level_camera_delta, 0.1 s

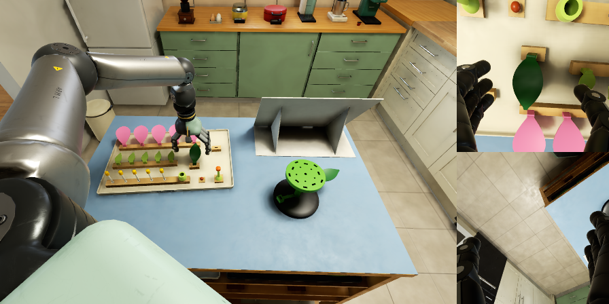R 540 238 54, 0 100 0, -83 0 55, 126, tips 0 -75 145, 23 74 147, 0 74 147, -23 74 147. L -139 628 589, 0 100 -4, -100 0 -6, 100, tips 0 61 145, 23 -57 147, 0 -57 147, -23 -57 147. Base. Head 34 48. Camera 719, 0 74 67, 100 0 0

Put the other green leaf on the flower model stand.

R500500500500500500500 L501502508485499500485t500494500i500511500m500511500r500511500 B500500500 E500500
